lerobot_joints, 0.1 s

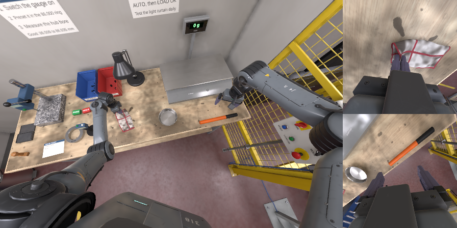R joints 96 21 -121 66 -66 16 137, 604 -216 268, 0 0 -100, 0 -100 0, 94. L joints 14 13 36 65 -38 -86 -48, 437 506 55, -3 -3 -100, -74 -67 4, 6. Torso joints 695. Base. Camera 214 15 902, 35 10 -93, 27 -96 0
{"right_j1.pos": 95.7, "right_j2.pos": 21.4, "right_j3.pos": -120.5, "right_j4.pos": 65.9, "right_j5.pos": -65.7, "right_j6.pos": 16.1, "right_j7.pos": 136.6, "right_grip.pos": 100, "left_j1.pos": 14.4, "left_j2.pos": 13.2, "left_j3.pos": 35.5, "left_j4.pos": 65.3, "left_j5.pos": -37.8, "left_j6.pos": -86.2, "left_j7.pos": -47.8, "left_grip.pos": 6, "t1.pos": 695.2, "forward.pos": 0.0, "left.pos": 0.0, "turn_left.pos": 0.0}

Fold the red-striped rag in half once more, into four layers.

{"right_j1.pos": 95.7, "right_j2.pos": 21.5, "right_j3.pos": -120.5, "right_j4.pos": 65.9, "right_j5.pos": -65.8, "right_j6.pos": 16.1, "right_j7.pos": 136.5, "right_grip.pos": 100, "left_j1.pos": 17.9, "left_j2.pos": 16.7, "left_j3.pos": 32.4, "left_j4.pos": 54.9, "left_j5.pos": -35.3, "left_j6.pos": -82.7, "left_j7.pos": -49.1, "left_grip.pos": 6, "t1.pos": 695.2, "forward.pos": -0.2, "left.pos": 0.0, "turn_left.pos": 0.0}
